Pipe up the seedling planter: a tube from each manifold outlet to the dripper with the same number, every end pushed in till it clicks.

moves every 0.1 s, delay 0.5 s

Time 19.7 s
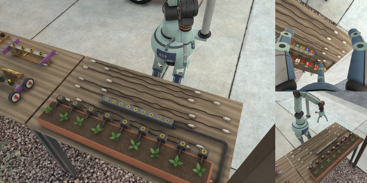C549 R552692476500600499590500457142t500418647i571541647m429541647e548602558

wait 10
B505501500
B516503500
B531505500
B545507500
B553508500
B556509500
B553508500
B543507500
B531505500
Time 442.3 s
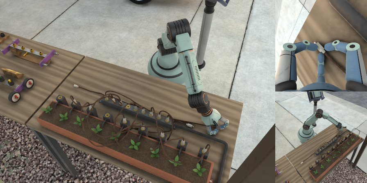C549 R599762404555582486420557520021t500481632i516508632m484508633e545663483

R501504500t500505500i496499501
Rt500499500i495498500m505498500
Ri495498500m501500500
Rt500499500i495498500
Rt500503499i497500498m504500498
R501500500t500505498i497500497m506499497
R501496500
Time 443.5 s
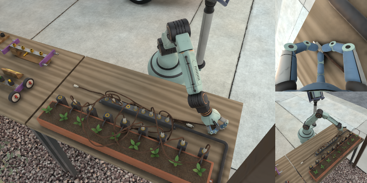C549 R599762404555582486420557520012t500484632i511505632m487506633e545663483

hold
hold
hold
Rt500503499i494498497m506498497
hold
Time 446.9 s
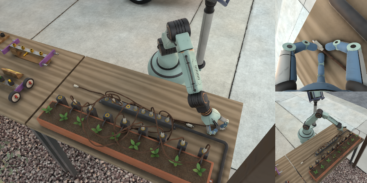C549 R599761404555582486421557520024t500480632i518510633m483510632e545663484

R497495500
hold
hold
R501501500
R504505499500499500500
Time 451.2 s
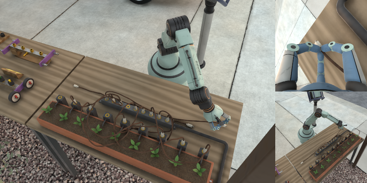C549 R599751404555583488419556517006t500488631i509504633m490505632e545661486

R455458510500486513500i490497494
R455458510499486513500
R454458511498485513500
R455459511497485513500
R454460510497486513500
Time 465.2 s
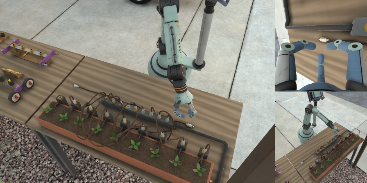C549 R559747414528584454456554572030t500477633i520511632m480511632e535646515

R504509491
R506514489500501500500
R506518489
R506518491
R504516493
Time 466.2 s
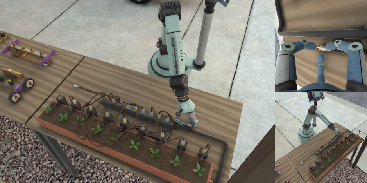C549 R562758408527584452459555573030t500477633i520511632m480511632e536650504

R505500511
R504501510
R503499508
R502493505
R501487502501499500500
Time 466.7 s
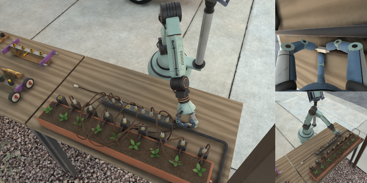C549 R563761409527584452459555573030t500477633i520511632m480511632e537651502

R498485500500494500500
R495487501500487500500
R493489503500483499500
R491492504499483499500
R490495505499483499500
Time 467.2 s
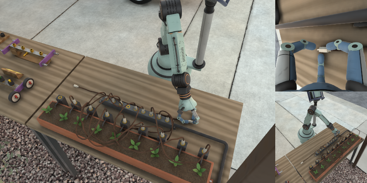C549 R565759413527584452459555573030t500477633i520511632m480511632e537649506

R489496505499483498500
R489498505499483498500
R490498504500485499500
R494499502500491500500
hold
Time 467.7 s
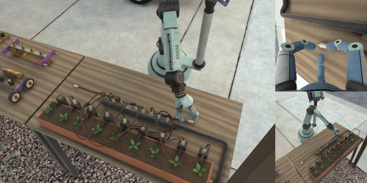C549 R562753415539583460442556559030t500477633i520511632m480511632e535648509

hold
R503505499501500500500t500504500i497498500m503499500
R506510498501499501500t500506497i492496496m508496496
R507511497501498502500t500504500i497499500m503499500
R507511496501498502500t500507496i490495494m510494494
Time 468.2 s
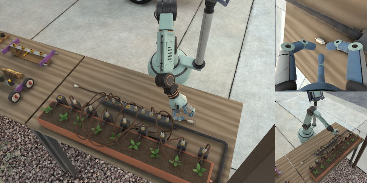C549 R558752418549582470430557543030t500477633i520511632m480511632e532649506

R506511496t500498501i501501502m499501502
R505511497501499500500t500505497i492495495m508495495
R503510499t500497503i505502504m495503504
R502509500t500498502
R502505505
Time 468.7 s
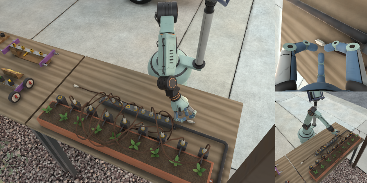C549 R560756417548583472428555542019t500482631i515509631m485509631e533651503

R502501510
R502499512i501501500
R502499511
R501496506
R500490501
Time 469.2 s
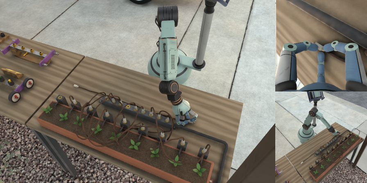C549 R562762416548584474427555542019t500482632i515508632m485508632e533653499

R499486500500496500500
R498484500499492499500
R494486499499489499500
R491489499500487498500
R490493500500487498500
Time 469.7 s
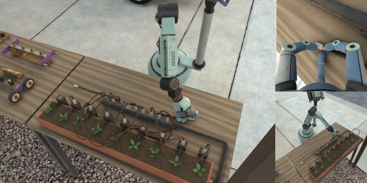C549 R563760420548584473427555542022t500481633i516509632m484509633e533651502

R491496500500489498500
R494498500500494499500
hold
hold
hold
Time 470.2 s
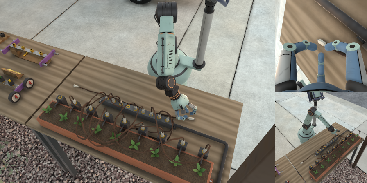C549 R561753421553582482422557527022t500481633i516509632m484509633e532651503

R505507499500497500500
R510515497500494500500
R512519496500493500500
R511519497499494500500
R507517499
R503512501
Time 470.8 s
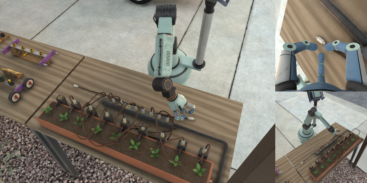C549 R559752421556582486421557521022t500481633i516509632m484509633e531652501

R501506501500500500500
R501504500
hold
Ri500502501m499503501
Rt500505500i496500501m504500501
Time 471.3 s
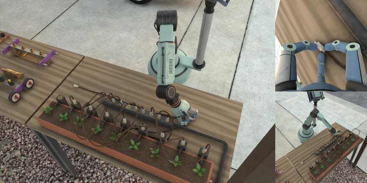C549 R564761419557582491419557513022t500481633i516509632m484509633e532656493

R501504500m504499501
R501505500t500505500i496499501
Rt500499500i495499500m505499500
R501505500i495499500m501501500
Ri495498500
Ri499501500m502501500
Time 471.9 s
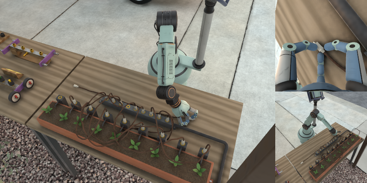C549 R564762420556582491419557513020t500482633i517508632m484508632e532657493

R502501500t500503499i498500498m505500498
R502497500t500504498i497500497m506499497
R501491500t500504498i496498497m506498497
R500487500t500503498i494497496m506497496
R500485500t500503499i493497496m507497496
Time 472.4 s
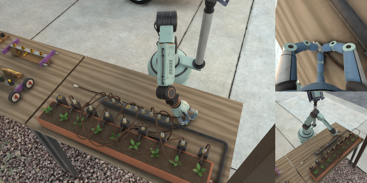C549 R564762420556582491419557513014t500482633i511505633m487505633e532657493

R500485500t500504499
R500491500t500504499i492496495m508496495
R500497500t500504498i491496494m509496494
Ri491495494m509495494
hold
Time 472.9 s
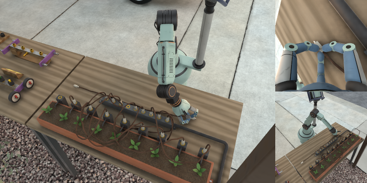C549 R564759420557582491419557513010t500485631i511505632m489506632e532656495

Rt500503499
R500498499500500501500
R500491499500498503500
R499482500500496506500
R495472501500494510500
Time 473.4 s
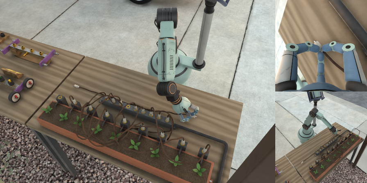C549 R564755420557582491419557513009t500487630i511505633m489506633e532654497

R489465502499491514500
R479460504497487516500
R470457505496485517500
R460460507495484517500m509496494
R453467508494483517500
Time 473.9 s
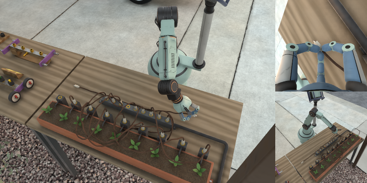C549 R564751419553584492416554511008t500488630i511505633m489505633e533653499

R448479510493483516500
R445490511492483515500
R442499511491482514500
R441506511491483513500
R441510512490485512500
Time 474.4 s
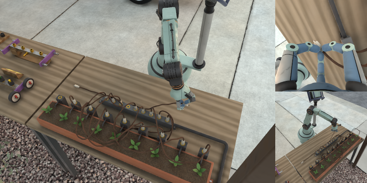C549 R550730423527596497404526487008t500488630i511505633m489505633e534648509

R441511512489487511500
R442512512490492511500
R444513511490497510500
R450513509490499509500
R457514506492499508500
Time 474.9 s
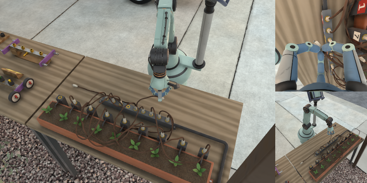C549 R519725429502599486411496455008t500488630i511505633m489505633e533644521

R468516502494499506500
R477518499496500504500
R486516497497500503500
R493513496
R497507497
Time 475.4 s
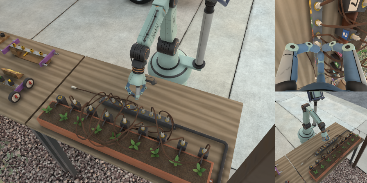C549 R488731436486594468421470447008t500488630i511505633m489505634e535642528

hold
hold
hold
hold
hold
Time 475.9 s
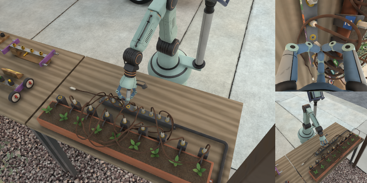C549 R477739435480590461424461448008t500488630i511505633m489506634e532643524

hold
hold
R503508500493500498500
R504514501488500498500i490496493m509495493
R500512502492501499500
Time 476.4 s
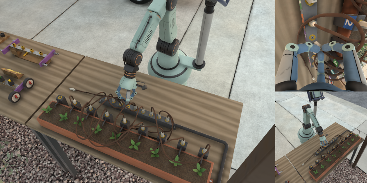C549 R476739435480590461424461448008t500488630i511505633m489506634e532644523

R497509500
R496508499t500503500m509495493
R496508499501500500500
R500508499505499501500
R505507499510499502500
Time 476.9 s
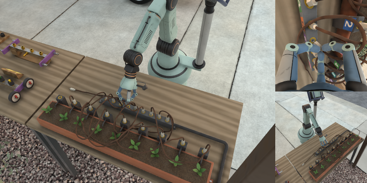C549 R477742435481586453423457452008t500488630i511505633m489506633e533643524

R507506500512499504500
R507506500512499504500t500503499m509493493
R506506500513499504500
R505505500512499504500i490496495
R503505500508500503500
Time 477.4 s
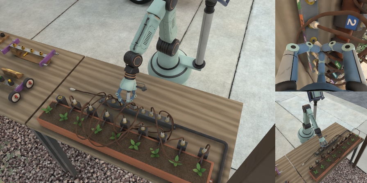C549 R476744435479586454424456452007t500489630i511504633m491507633e532644523

R501505500
hold
hold
hold
hold
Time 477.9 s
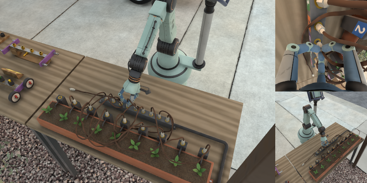C549 R479745436473592473429462441007t500489631i510504631m490507634e531645520

hold
hold
hold
R500500500
R499495500500500499500
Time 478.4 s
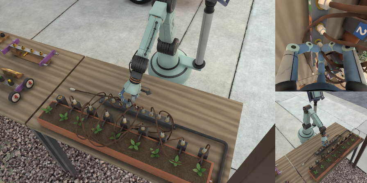C549 R480745436472593475429462441007t500489631i510504631m490507633e531645519

R496491500496501497500
R494489500492502494500
R492491499489502493500
R492494499490502494500
R495496499494501496500
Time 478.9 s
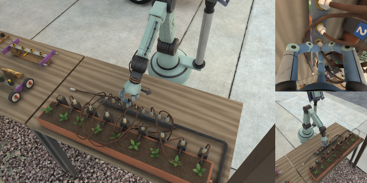C549 R480745436472593475429463441007t500489631i510503632m489507634e531645519

hold
R499500500
hold
hold
hold
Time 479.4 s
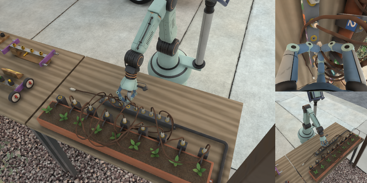C549 R477740435479590463424461448007t500488631i510503632m489506634e532644523

R503502499505500497500
R506504499511500493500
R506506499514500492500
R506506499513500493500
R503506500508500496500
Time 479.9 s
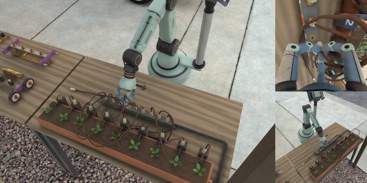C549 R476740435480590461423461449007t500488631i510503632m489506634e532644523

R498507501
R496507501
R496507500
R499506500500499505500
R502506500499497510500
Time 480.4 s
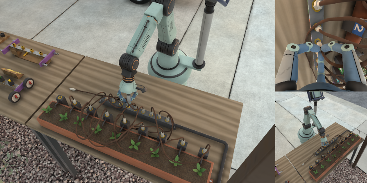C549 R479742435492597479420481443007t500488631i510503632m489506634e528646516

R504505500499496512500
R504505500499496512500
R502505499
R501504499500499502500
hold
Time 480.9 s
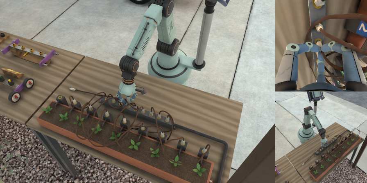C549 R478745435487597480421477442007t500488631i510503632m489506634e527647514

R500504500
hold
hold
hold
hold
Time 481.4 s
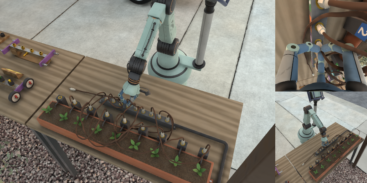C549 R479745435475594478428467439007t500489631i510504632m489506634e530646517

R500506500t500505497i489495493m513492490
R500508500t500509495i484493489m517490486
R500509500
R500510500i484492488m518489485
R500512500
R499513501
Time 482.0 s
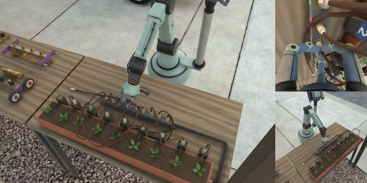C549 R479745435475594478428467439007t500489631i510504632m489506634e530646517

R499514500
R499513500
R499515500
R499516500
hold
